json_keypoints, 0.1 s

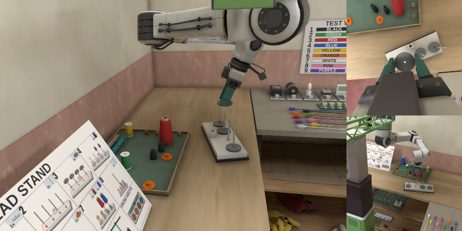R 456 -297 197, 36 2 -93, 6 -100 0, 54. Base. Camera 426 711 548, 20 -90 -38, -98 -20 -4
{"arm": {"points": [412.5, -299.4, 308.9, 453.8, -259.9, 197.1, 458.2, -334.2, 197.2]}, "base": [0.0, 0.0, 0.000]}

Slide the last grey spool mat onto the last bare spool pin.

{"arm": {"points": [397.4, -304.1, 297.6, 440.1, -270.9, 185.8, 441.7, -335.6, 185.9]}}
